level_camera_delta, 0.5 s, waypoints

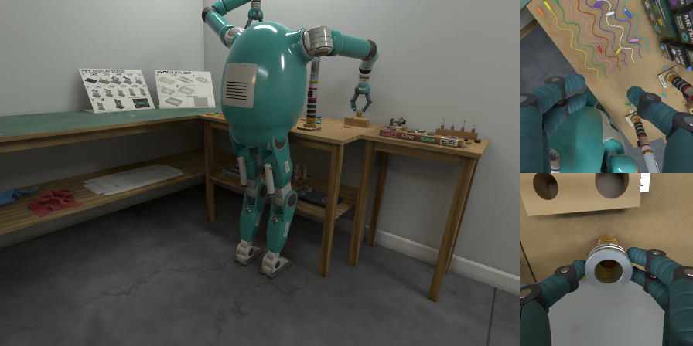R 608 205 1856, 0 100 -1, -75 0 66, 39, tips 0 -27 145, 12 28 146, -12 29 147. L -34 -189 1977, 0 100 1, 96 0 27, 43, tips 0 30 146, 12 -30 146, -12 -29 147. Base. Camera 1074, 1 32 95, 100 -3 0

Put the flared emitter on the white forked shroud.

R456410499500516500485t500513496i500491498m500489497 L500500500500500500499t500500500i500501500m500500500
